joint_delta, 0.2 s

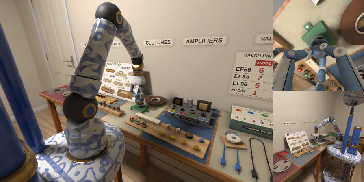R joints 2 26 13 105 -8 50 85, 503 65 873, 0 0 -100, 35 -94 0, 19, tips 0 -16 145, 10 -12 137, -9 18 144. Torso joints 458. Base. Camera -157 -395 1220, 76 55 -35, 57 -82 -4

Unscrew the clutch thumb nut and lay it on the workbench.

R501503500495499501498485t500517490i492517503m514477487 B500500500
